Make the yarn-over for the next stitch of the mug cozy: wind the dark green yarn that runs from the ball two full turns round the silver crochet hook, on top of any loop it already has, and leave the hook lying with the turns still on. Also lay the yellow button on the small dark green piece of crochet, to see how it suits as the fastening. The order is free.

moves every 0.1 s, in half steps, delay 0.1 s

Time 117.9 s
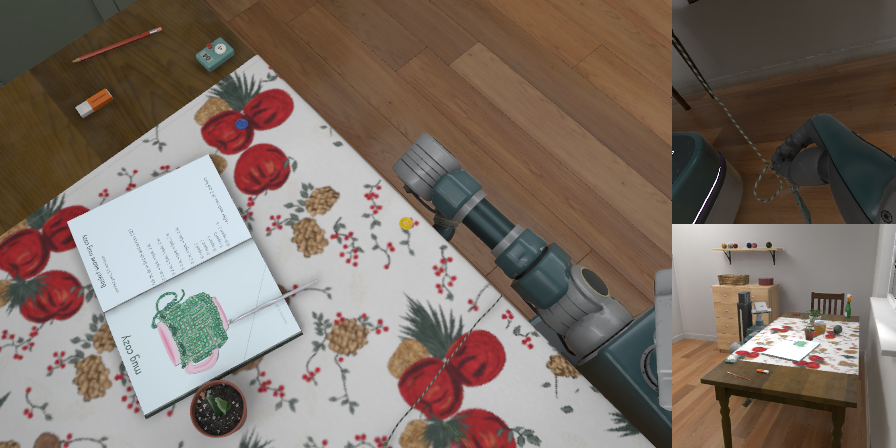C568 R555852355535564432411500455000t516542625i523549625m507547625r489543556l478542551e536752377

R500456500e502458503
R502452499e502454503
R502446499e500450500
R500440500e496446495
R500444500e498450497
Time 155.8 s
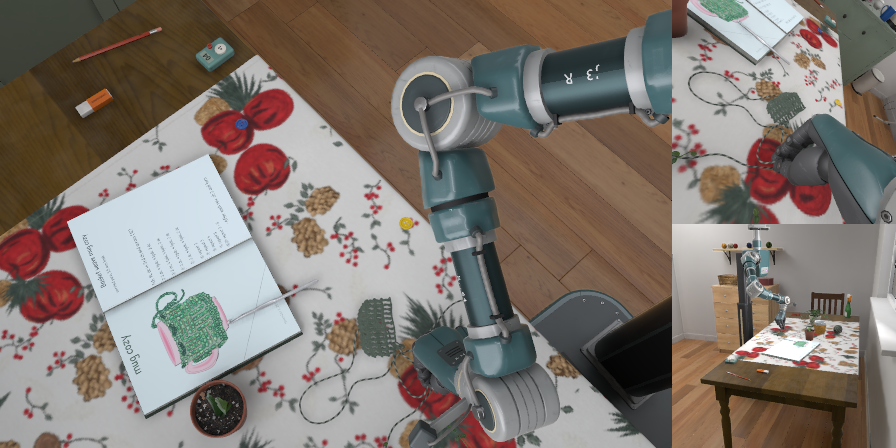C568 R530725281502599485453514587000t516543625i524550625m507547624r489543556l478542551e530642338

hold
Ri498492497
Rt500508497i499498499m499500499r500499502l500499501
Rt499494499i501508501m500511501r501498505l501498505
Rt499485500i500511499m500517501r501496507l501498506
Rt499483500i500516500m501514501r500498508l501498507
Ri499513499m500512500
Ri500507500m499506500
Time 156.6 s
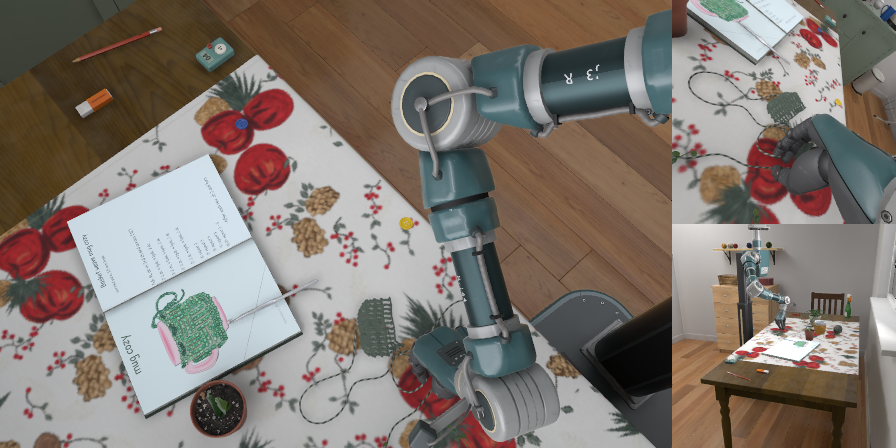C568 R530725281502599485453514587013t515532624i524559625m507561625r490540563l478540557e530642338

Rt500499500r500500502l500500501
Rr500500501
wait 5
R503496500
R501478502500502503500
R497458507498502504500
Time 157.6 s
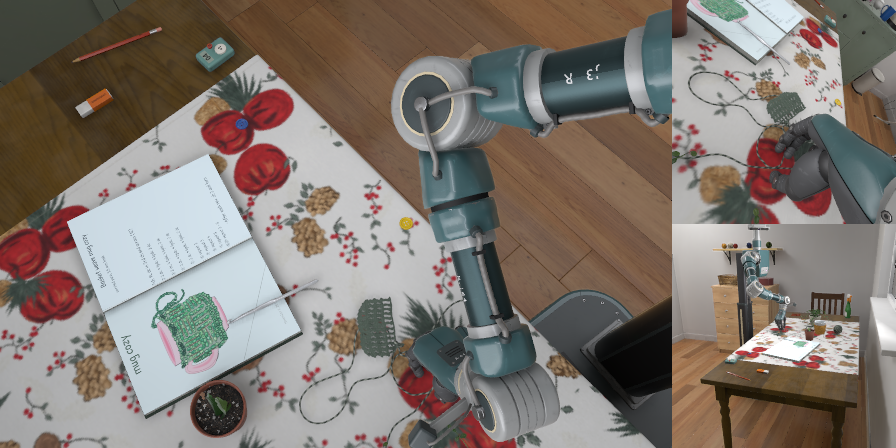C568 R531725281502599485453514587024t515527624i524567625m506566625r490540566l478539559e530642338

R493454517499502506500e488472524
R490460527499502508500
R483466537500502510500
R477470544500504510500
R474472549501506512500
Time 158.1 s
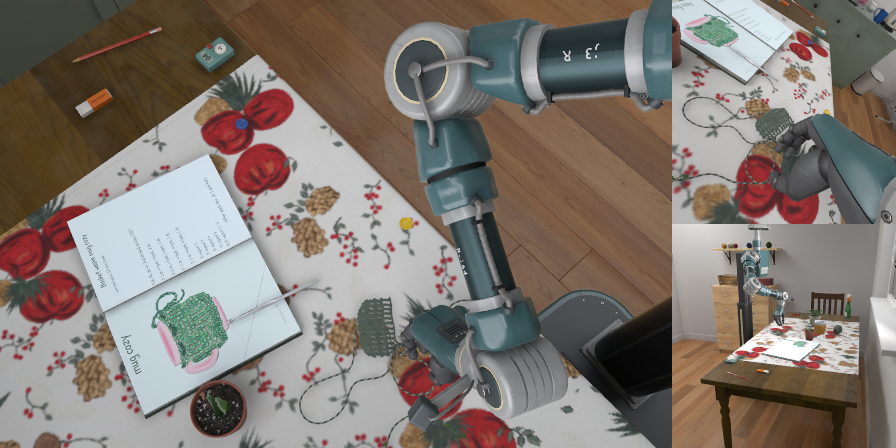C568 R527715287496599484454512588024t515527624i524567625m506566625r490540566l478539559e528636345

R475476550501506512500
R484486532
R495494511
hold
hold
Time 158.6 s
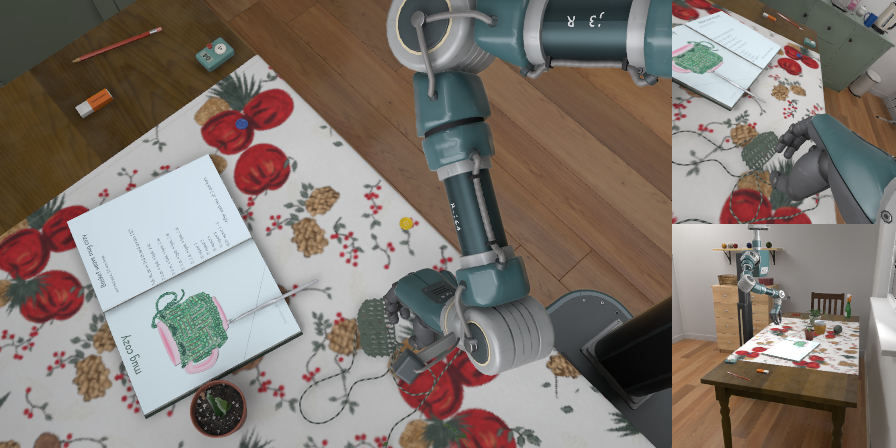C568 R521710296489598484456509589024t515527624i524567625m506566625r490540566l478539559e529630354

hold
R500500497
R496500491498498501500
R486500481497496502500e503508498
R477498475497494502500e508516497
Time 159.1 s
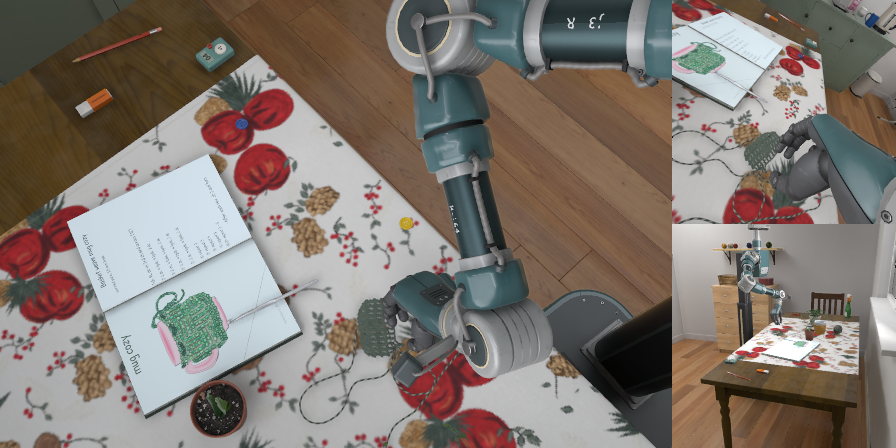C568 R520710295488598484455510589024t515527624i524567625m506566625r490540566l478539559e529630353

R470498470497494502500e512522499
R464496467495494504500e515526497
R458498469494494505500e520530498
R451498474495494506500e524534500
R445498483e529538499
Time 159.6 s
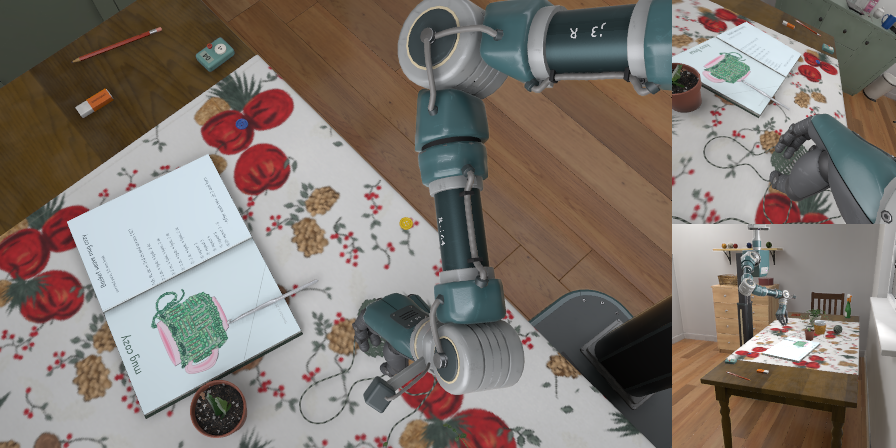C568 R510710286487597479450512586024t515527624i524567625m506566625r490540566l478539559e532637352

R442498495500498503500e533540501
R441500511502498503500e537540503
R444504526505500504500e538538505
R449510542507504503500e541536505
R455514557509506499500e543534508
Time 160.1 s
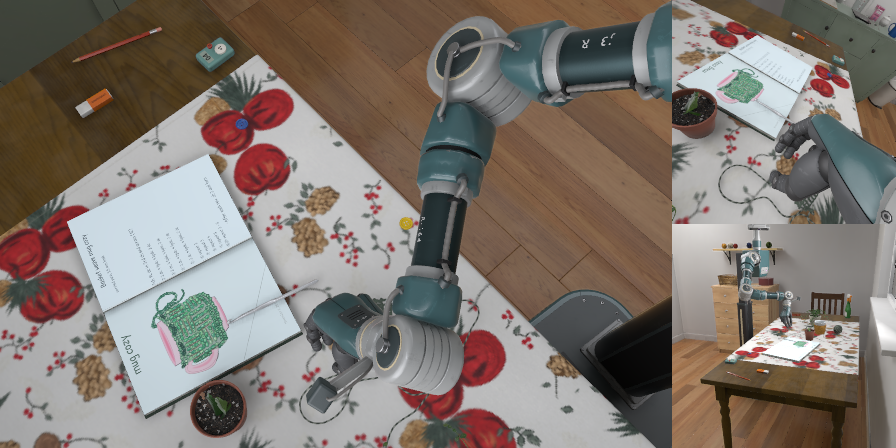C568 R494710288485597480448509585024t515527624i524567625m506566625r490540566l478539559e541647352

R463516569510508497500e543532508
R472518574510508497500e541528509
R481520576512508496500e539522509
R487518571511508495500e534518505
R493516562509506496500e528514504
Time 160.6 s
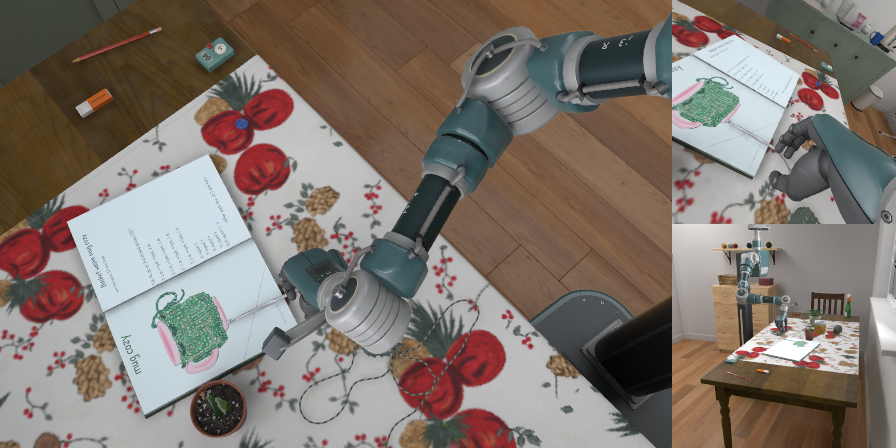C568 R485715308488599490454503589024t515527624i524567625m506566625r490540566l478539559e552655354

R500512547508504497500e521512505
R502506530505504496500e512508503
R502502516e506502501
hold
hold
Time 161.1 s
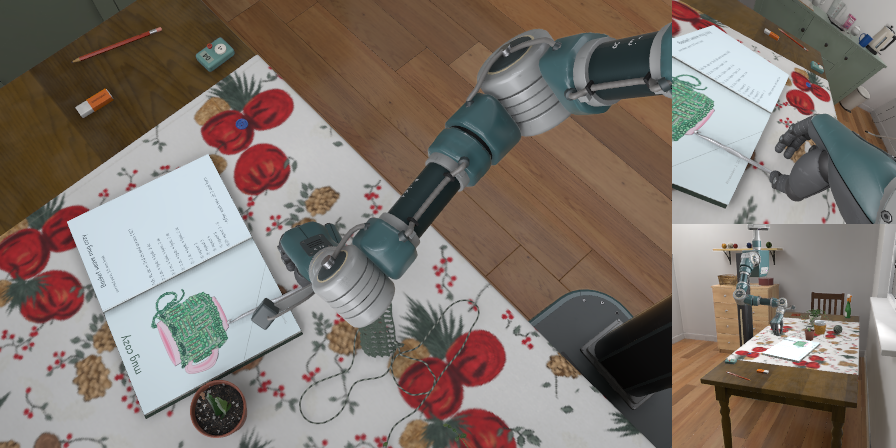C568 R484718317491599495457501590024t515527624i524567625m506566625r490540566l478539559e557658355

hold
hold
R501512494502500499500t500502500i500498500m500498500
R500526490503502498500i499500500m500499500
R499532486503502498500t500507498i499498499m500497499r500500498l501500499
R499528488503502498500t500499500i499500500m500501500r500501500l501500500
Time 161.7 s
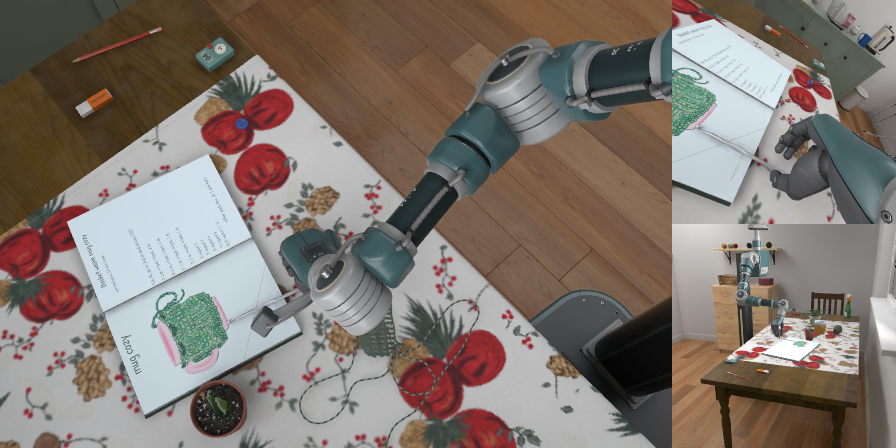C568 R484722316492600497458500591021t515529624i524566625m506565625r490540566l478539559e557659352

R501518494t500504500i500498500m500498500r500500499
R502504499t501507499i500496500m500496499r500501498l500501498
Rt501512497i500494499m500494498r500500497l501500497
Rt500498500i500501500m500501500r500500501l500500501
Rt499493502i500502501m500502502l500500502
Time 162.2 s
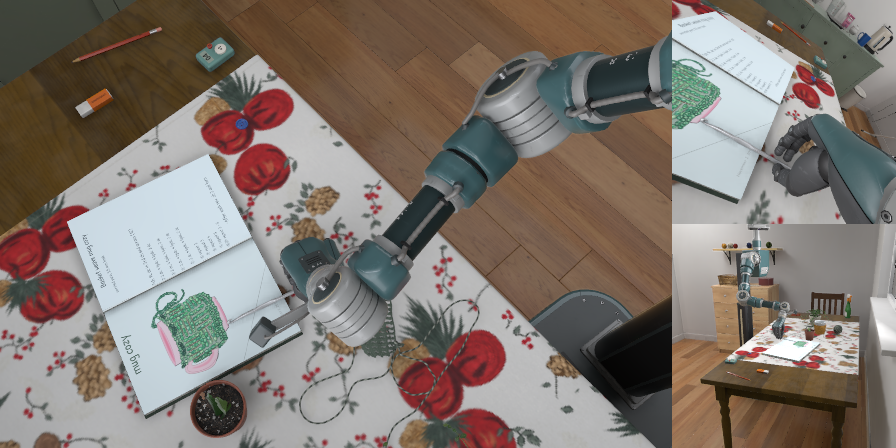C568 R484725315493600498459499591007t516539622i523561624m506560623r490540563l479539557e556660349

R502500499r500500502l500500502
R502502499r500500501l500500501
R502504499
R502504499
R503504500
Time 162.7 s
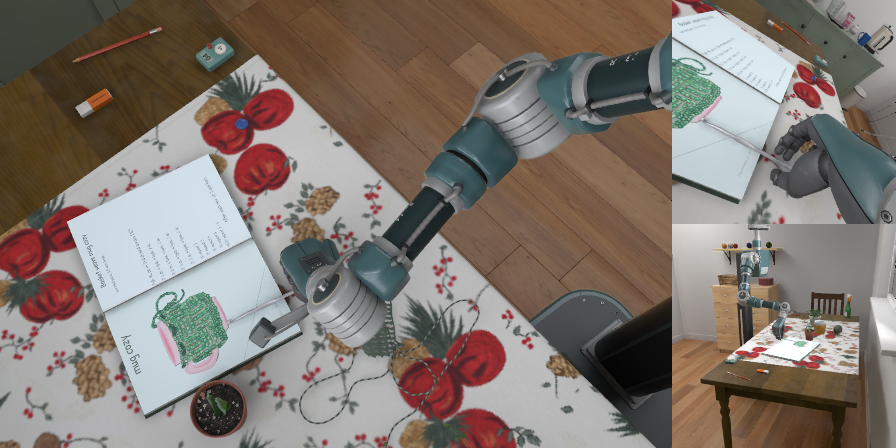C568 R484726315493600498459499591018t515530625i523564626m506563626r490540566l478539559e556660349

R503502500
R503504500
R502504499
R502504499
R503502500
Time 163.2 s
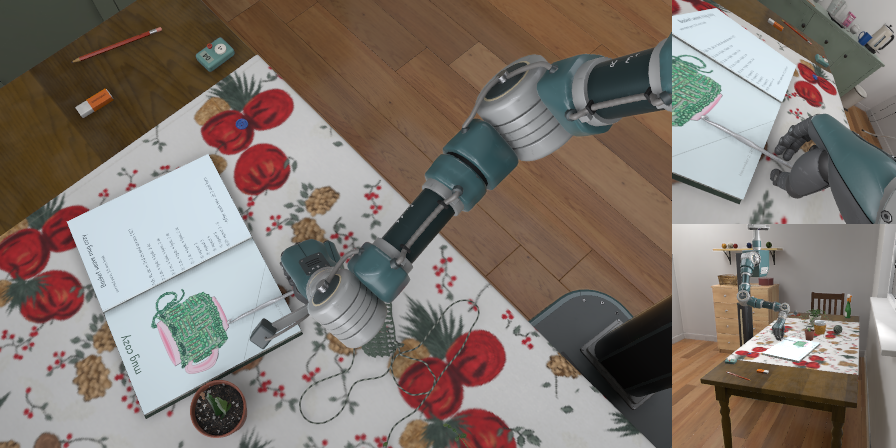C568 R484727315493600498459499591018t515530625i523564626m506563626r490540566l478539560e557661348

R503498500
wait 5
R504494499t500501500i500499500
R504490499499500498500
hold
hold
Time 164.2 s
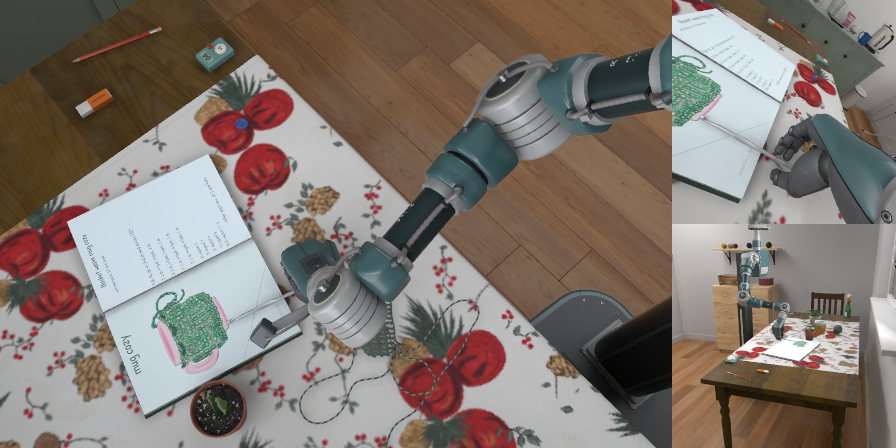C568 R484726315494600497458500591017t515531625i523563626m506563626r490540566l478539560e557661349

R502498499
Rt500506500i500495500m500494500
hold
Ri500494500m500494500
Rt500505500i500494500m500494500
Rt500505500i500494500m500494500
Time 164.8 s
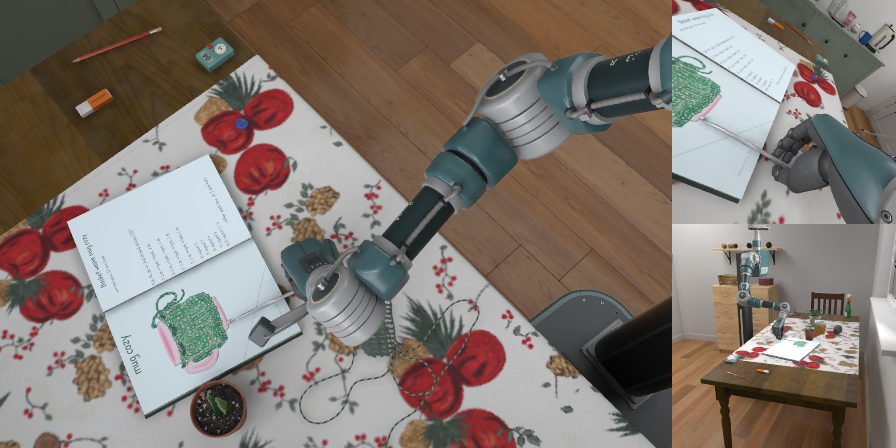C568 R484726315494600497459500591006t515536625i523558626m506557626r490540566l478539560e557661349

Rt500505500i500494500m500494500
Rt500505498i500497498m500498498
Rt501512495i499495497m500496496r500500498l500500498
Rt502518492i498493496m499493495r500500497l501500497
Rt502518493
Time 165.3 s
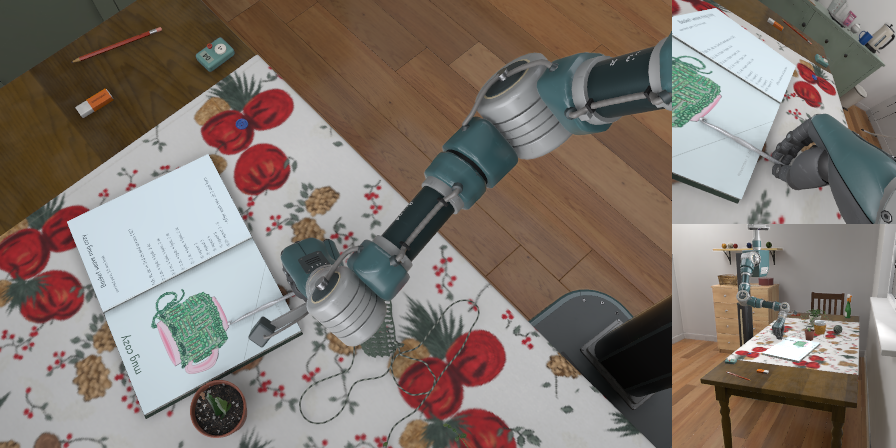C568 R484726315494600497459500591001t515538625i524554625m506554626r490540566l478539559e557661349

Rt502516494i498492497m499492496r500500497l501501497
R504492499i498491497r500500497
R507480500l500500498
R512470499r500500497l500500498
R518466497
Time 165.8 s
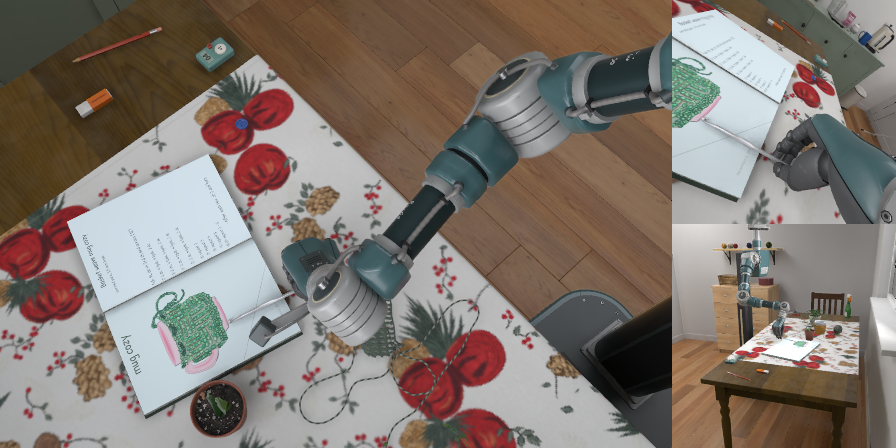C568 R484724315494600497458500591000t515540624i524554626m506554625r490540561l479540555e557660349

R524464495r500501497l500501498
R529464496m500495498l500501498
R525472497500502500500r500501498
R513486498r500501498l500501498
hold
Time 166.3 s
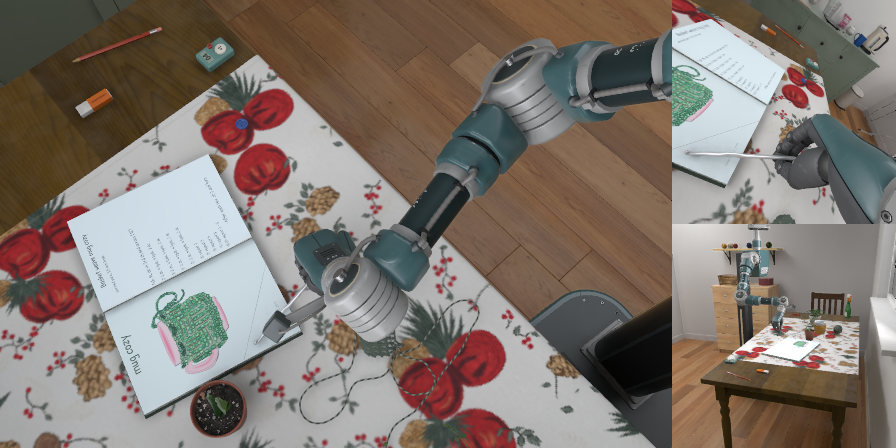C568 R490716314494600497459500591000t515545622i523552625m506550624r490541558l478541552e559659353

Rr499501499
Rr499502499
R502502499500496500500t501511495
R498512494502492499500
R497520492502488499500
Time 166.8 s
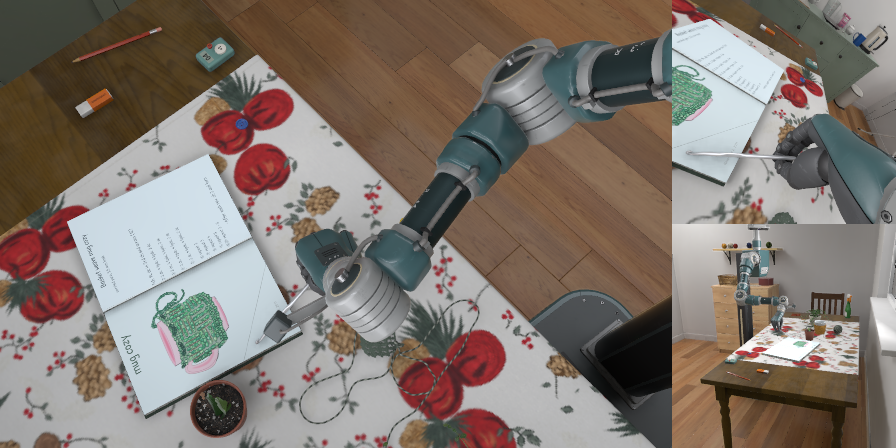C568 R490716314494600497458500591000t515545622i523552625m506550624r490543556l478542551e559659353

R494522492500486497500
R495520494502488496500
R494516492502488496500
R494516492502490499500
R494514492502490499500
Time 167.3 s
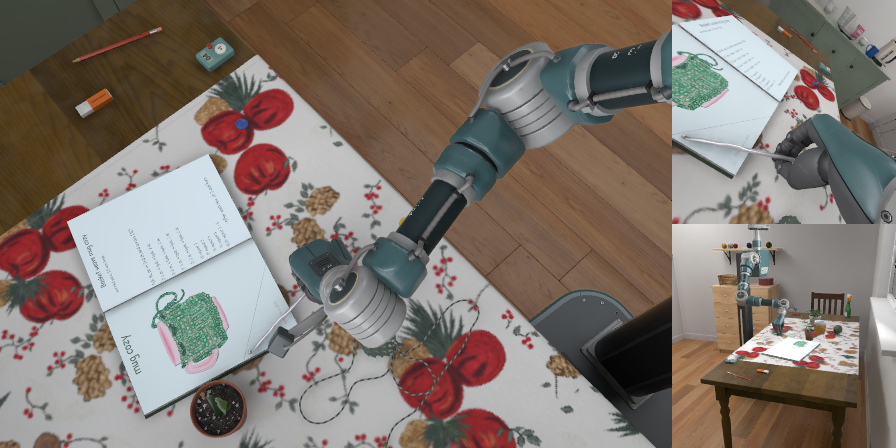C568 R488721312498600498448500586000t515545622i523552625m506550624r490543556l478542551e558660352

R497514492502492499500
R495512494502492499500
R494512492502492499500
R494512492502492499500
R496508495500494500500t501509497i499495498m500497498r500500501l500500501
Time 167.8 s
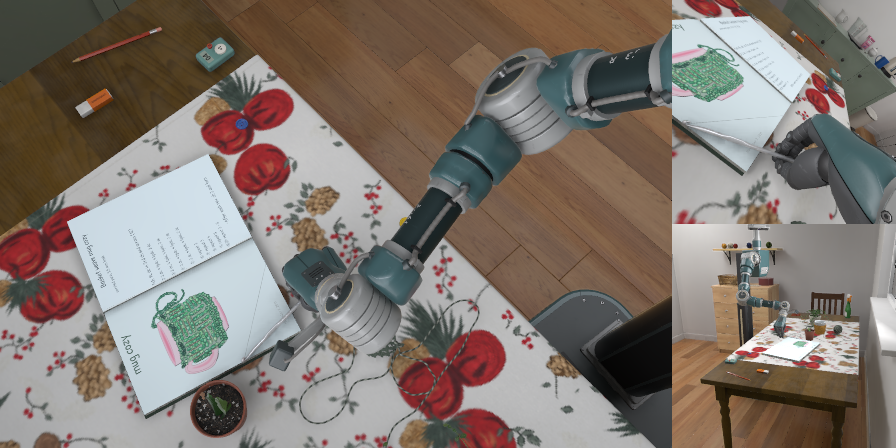C568 R486725310499600500442500581000t515545622i523552625m506550624r490543556l478542551e556660350

R499504498t501500500i500501499m500503500r500499502l500500503
R501500502500500500500t500490501i501508500m501509501r500498505l501498507
R503498500t500487502i500510501m501511502r500498508l501498504
Ri501508501r500498507l500499503
Ri500504500l500500502
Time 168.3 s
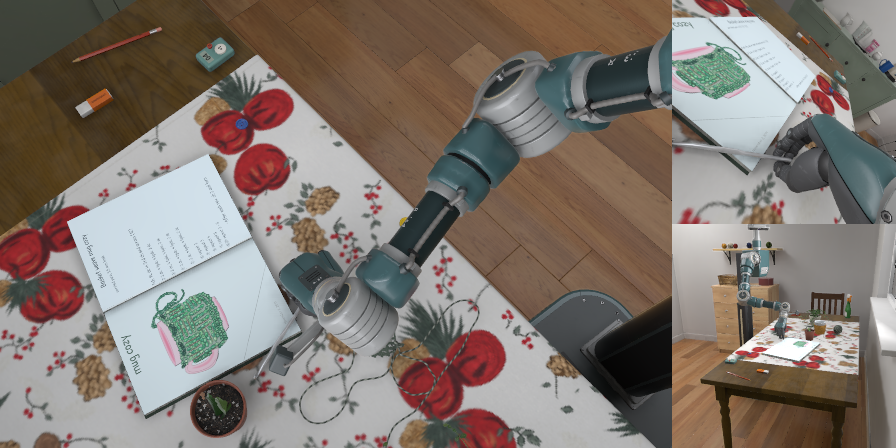C568 R486727310500600500440500580004t515538623i524558625m506558625r490541561l478540556e556660349

Ri500501500m500501500r500500502
Rr500500502
Rr500500501l501500501
hold
Rl500500501
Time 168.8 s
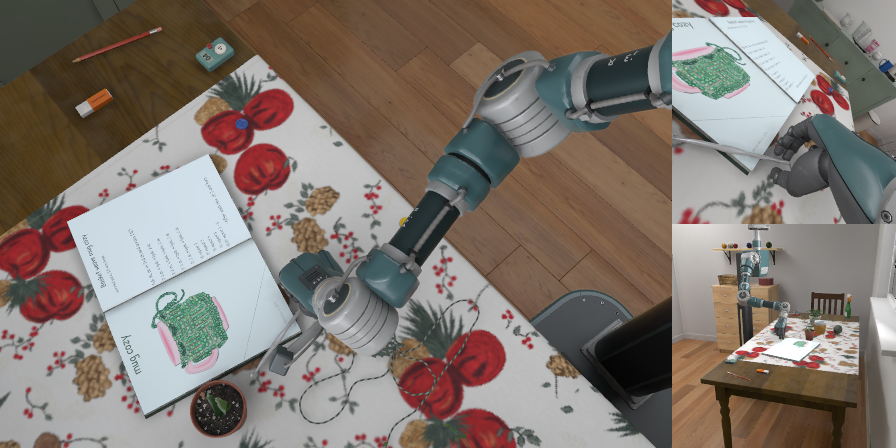C568 R486727310500600500440500580015t515532624i524562625m507562625r490540566l478540559e556660349

hold
Rl500499501
R502498499
Re492494503
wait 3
R499494498500484500500
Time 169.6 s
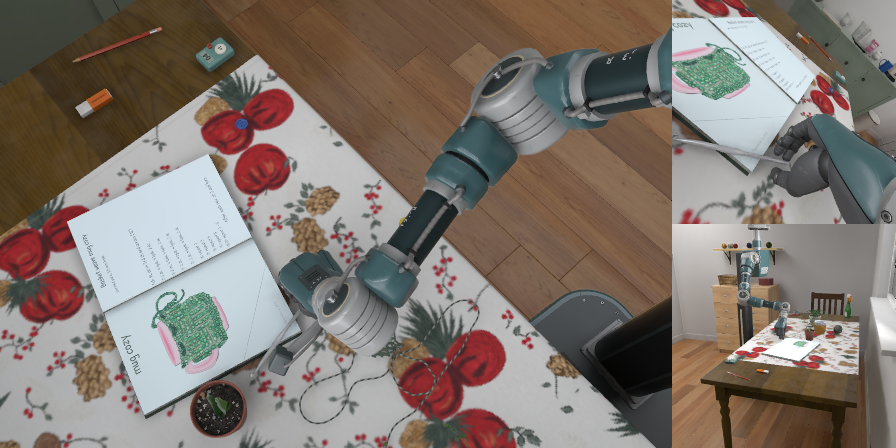C568 R486727310500600500440500580015t515532624i524562625m507562625r490540566l478539559e555659349

R495490496500470500500
R496490498500478500500
hold
hold
Rt500503500i500497500m500497500
Rt500505500i500495500m500495500
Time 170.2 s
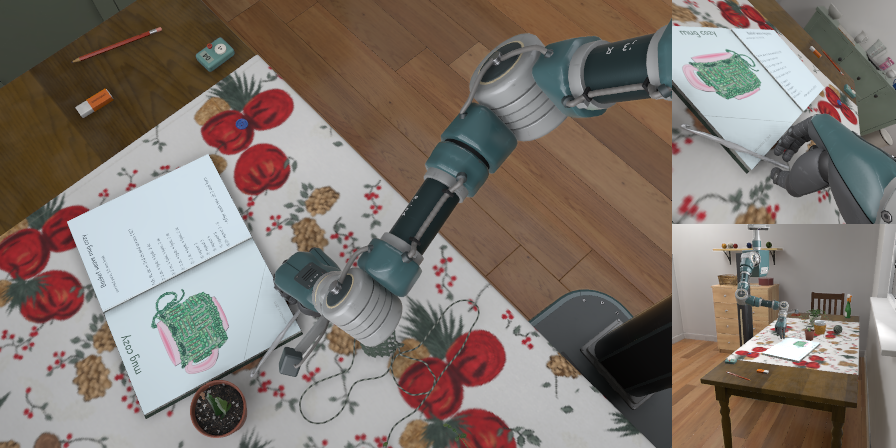C568 R485725309500600500429500571015t515532624i524562625m507562625r490540566l478539559e555657353

Ri500494500m500495500
Rt500505500i500494500m500494500
Rt499505500i500494500m500494500
Rt499501500i500494500m500494500
Rt500503499i499498499m500499499
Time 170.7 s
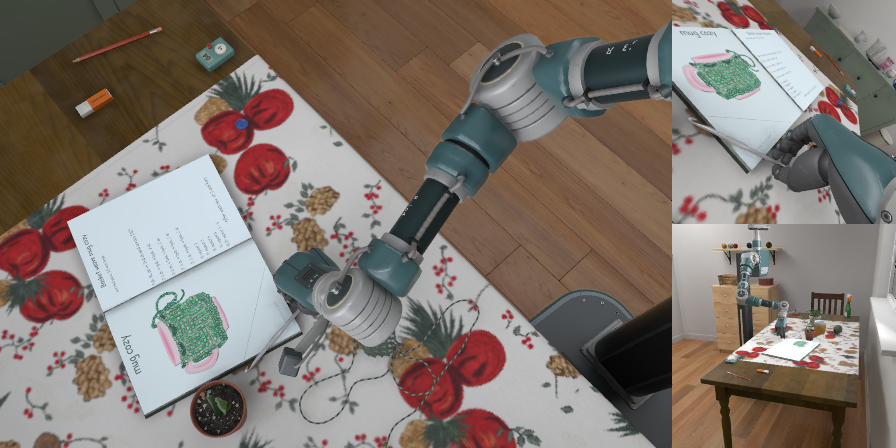C568 R485725309500600500429500571002t515537625i524555626m507555626r490540566l478539559e555657353

Rt501508497i498497498m499498498r500500497l501501498
Ri499499498m499499498
Rt501510497i499496499m499496498r500500497l501501497
Rr500500497
Rr500500497l500500498
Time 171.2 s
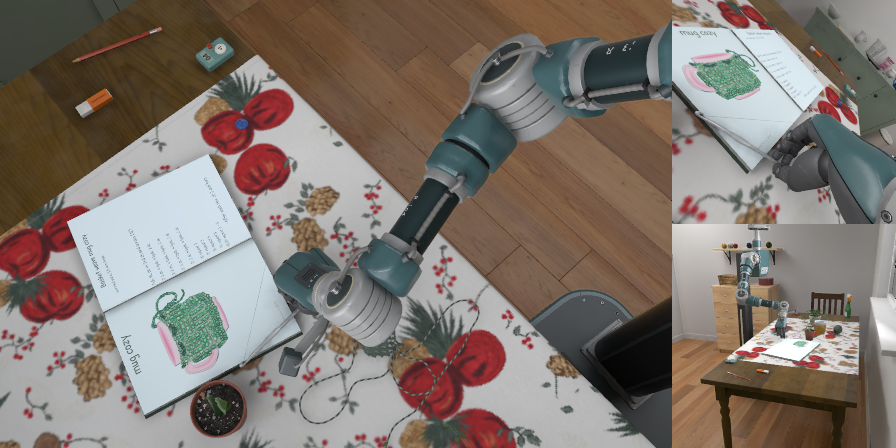C568 R485725309500600500429500571001t515538624i524554626m506554625r490540563l479540557e555657353

Rm500495498r500500497l500500498
hold
R503494500i499495498r500501497l500501498
R503490500
R503490500
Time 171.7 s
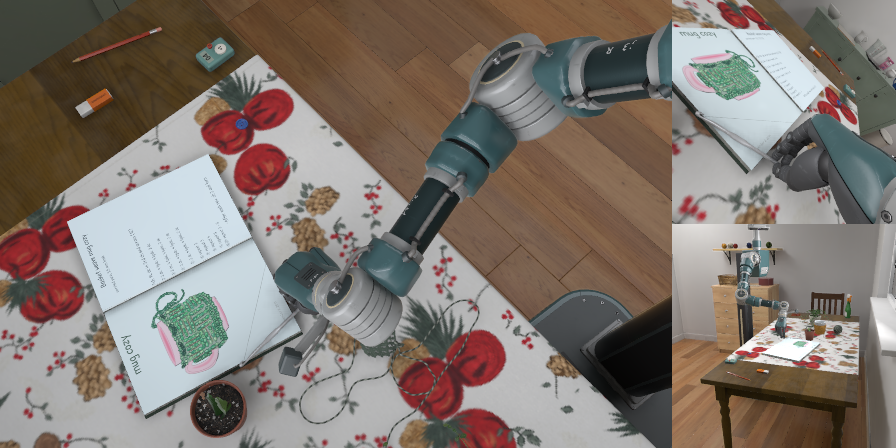C568 R485725309500600500429500571000t515538624i524553626m506554625r490540559l478541554e555657353

hold
Rr500501499l500500499
hold
R504498502
R522496514500504500500
R542494527500508500500
R552496534500508500500
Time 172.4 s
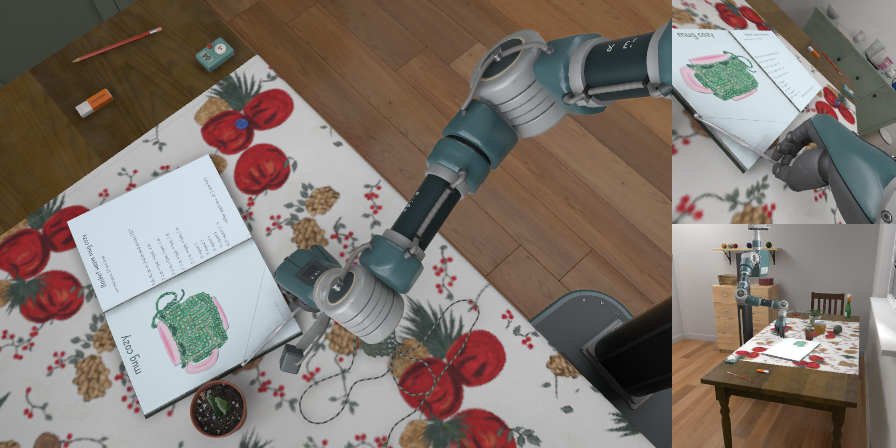C568 R486724310500600500430500571000t515538624i524553626m506554625r490542558l478541552e556657355

R552498534500506500500
R552500531500504500500e525486541
R552502531500504500500e524484540
R554504530500504500500e527484537
R554502530500504500500
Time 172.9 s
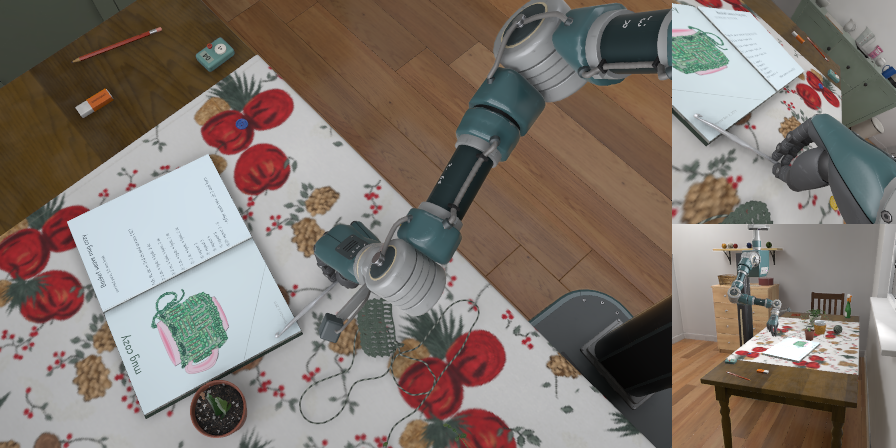C568 R500723319500600499434501575000t515538624i524553626m506554625r490542558l478541552e563654365

R554502530500504500500
R548502529501504502500
R530500518501504502500
R512500506
hold
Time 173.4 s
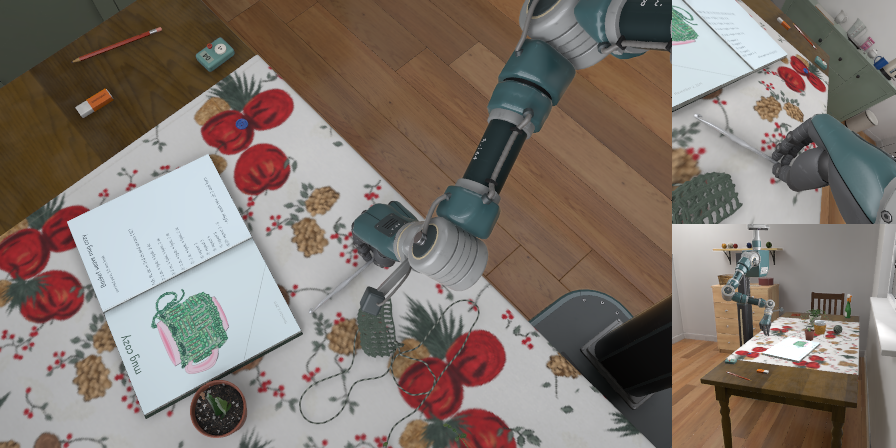C568 R512724327499600500437500577000t515538624i524553626m506554625r490542558l478541552e570651373

hold
hold
hold
R524494495497504500500
R546490491494510499500
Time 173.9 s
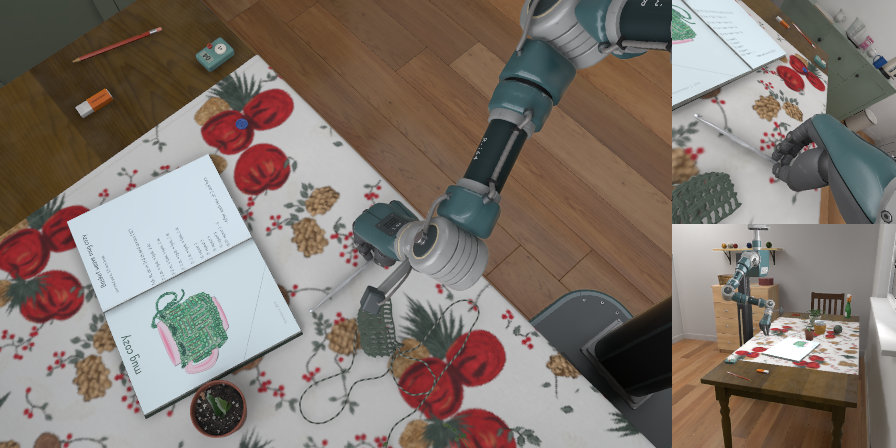C568 R512724327500600500437500578000t515538624i524553626m506554625r490542558l478541552e571651373

R557488490494512502500e525498511
R556490489492512503500
R556490489494512502500m500497499r500501500
R553490488494512502500
R553492488493510500500
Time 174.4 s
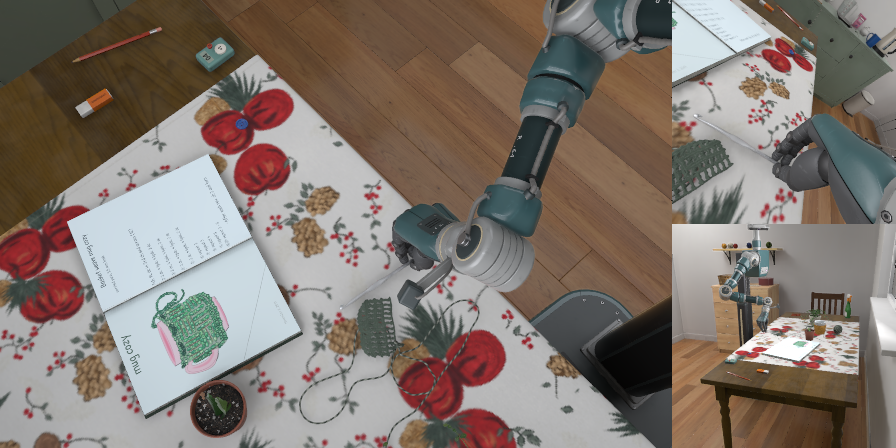C568 R527721324498600494446504584000t515538624i524553626m506554626r490542557l478541552e578651375

R555494487493510500500
R553494484494512499500
R552496480498512497500e524512492
R552500480499512496500e520514490
R551500478496512495500
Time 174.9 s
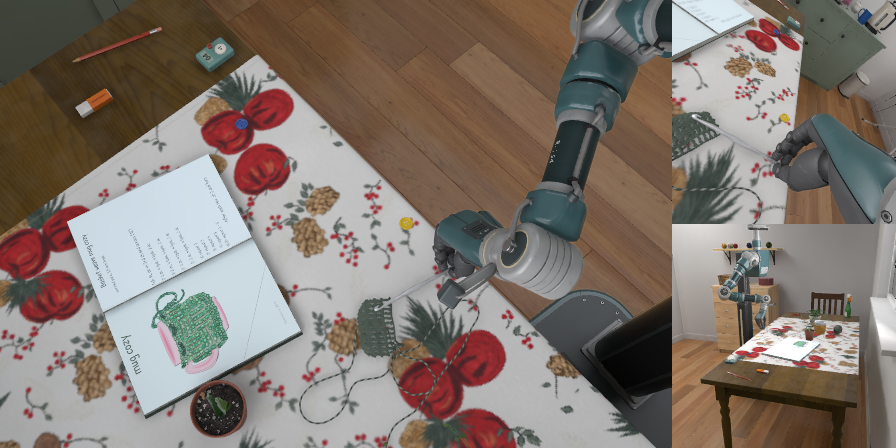C568 R541720320498599489455509589000t515538624i524553626m507554626r490543558l478541552e586653375

R551502478496512495500
R548504475498512497500
R546506471499512496500
R543508467498512497500
R537512463496510498500e520520470
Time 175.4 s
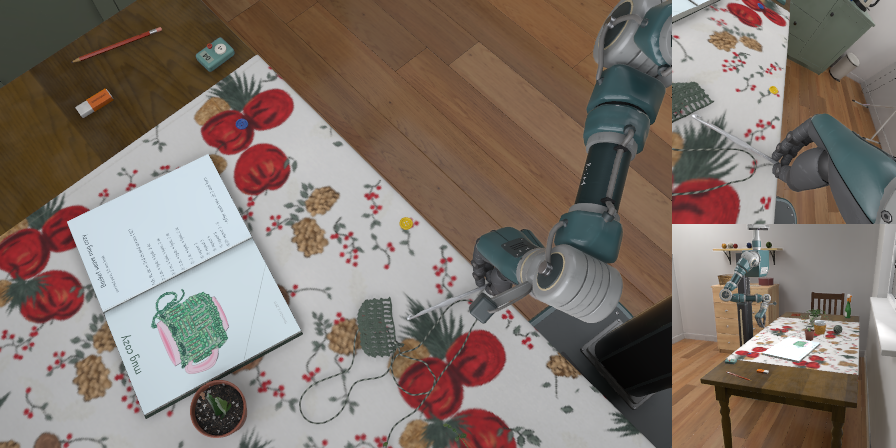C568 R554721313500599487466512593000t515538624i524553626m507554626r490543558l478541552e594659370

R533516464496510498500e516520471
R518510477
R507504490500502500500
R502500499
hold
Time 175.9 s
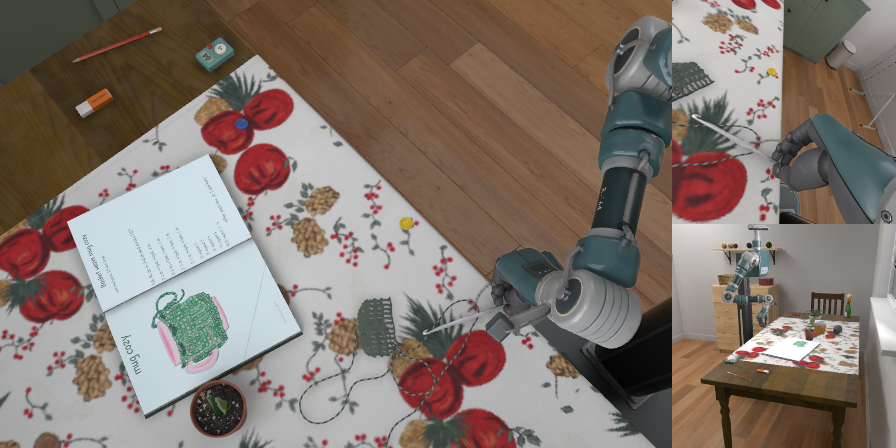C568 R559723307500599485471514595000t515538624i524553626m507554626r490543558l478541552e598663364

hold
hold
R499500498
hold
Rt501508498m499495498
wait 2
R490502507503490500500
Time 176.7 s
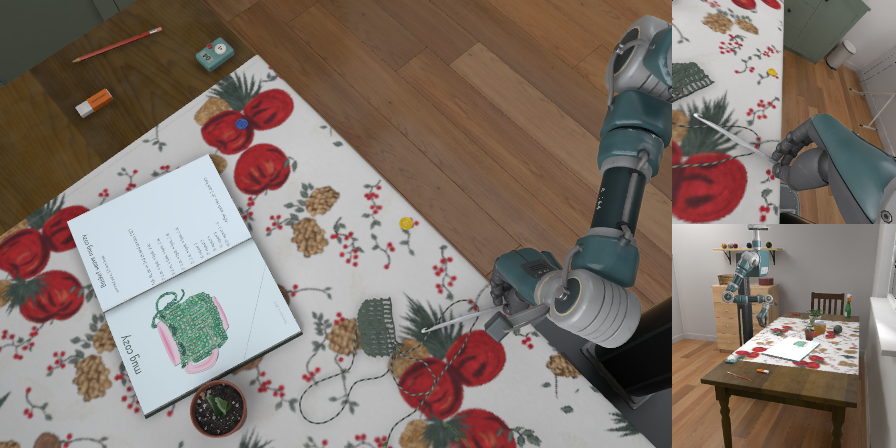C568 R559723307500599485471514595000t515538625i524553626m506553626r490543558l478541552e598663364

R479502515505480504500
R474500519505476504500
R477500519507476503500
R477500519507474503500
R477500519505474504500
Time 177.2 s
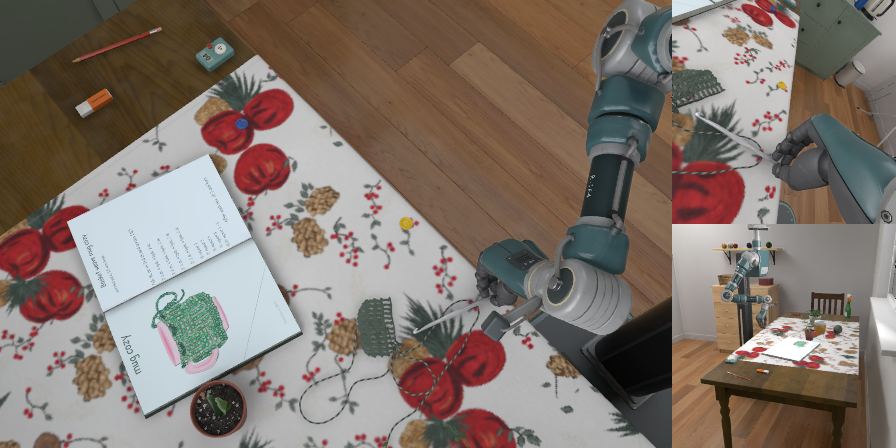C568 R554723311501599489456510589000t515538625i524553626m506553626r490543558l478541552e593659369

R476500518505476504500e467472529
R476500518506476505500
R474500519506476505500
R477500519507476503500
R477500519507476503500
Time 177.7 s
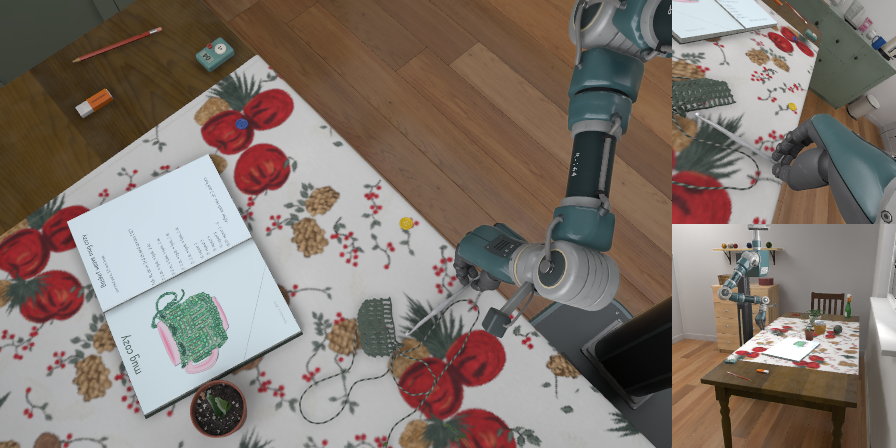C568 R547724317499600494436504577000t515538625i524553626m506553626r490543558l478541552e585653376

R479500518505476504500
R487500512
R497498502501494502500
hold
R502500499500500500500
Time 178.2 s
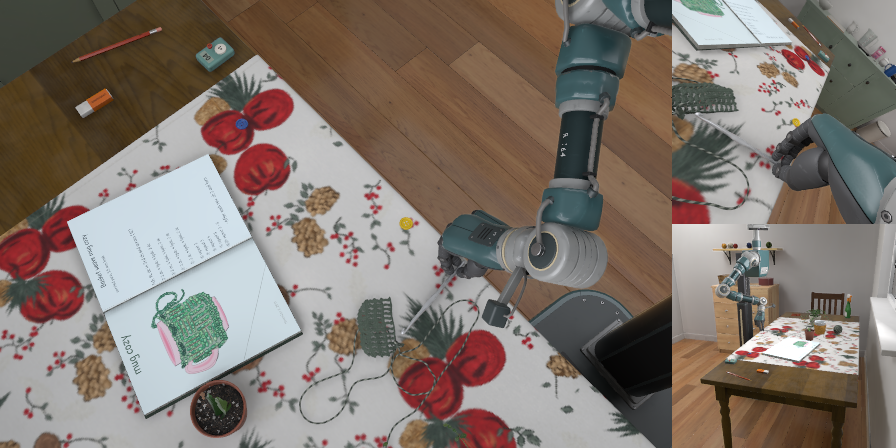C568 R542724321498600498425500566000t515538625i524553626m506553626r490543558l478541552e581647380

hold
R500500497
R501498494
R500500490
R499500488
